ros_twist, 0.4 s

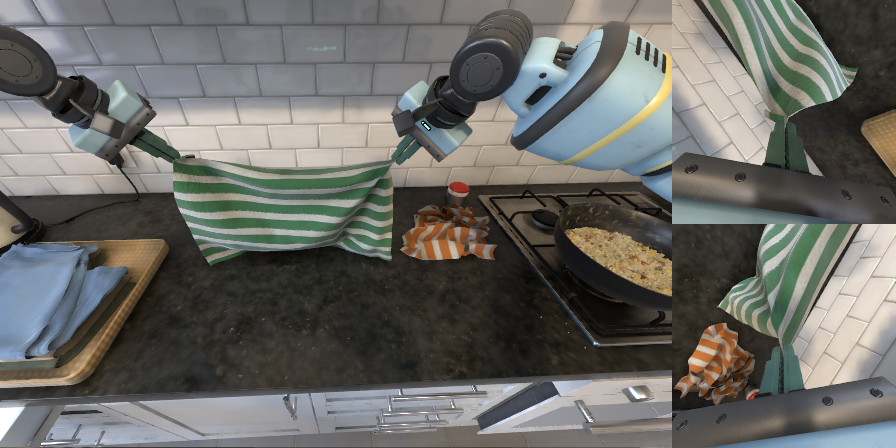R 583 -124 1193, 50 25 -83, 51 69 51, 3. L 583 319 1195, 50 -30 -81, -43 73 -53, 2. Base. Head 0 42. Camera 142 0 1411, 74 0 -67, 0 -100 0

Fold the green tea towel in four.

right_twist: {linear: {x: -0.095, y: -0.001, z: -0.075}, angular: {x: 0.00, y: 0.19, z: 0.02}}
right_gripper: {position: 0.000}
left_twist: {linear: {x: -0.095, y: 0.000, z: -0.073}, angular: {x: 0.00, y: 0.17, z: -0.02}}
left_gripper: {position: 0.000}
cmd_vel: {linear: {x: 0.000, y: 0.000}, angular: {z: 0.000}}
head: {pan: 0.00, tilt: 0.00}
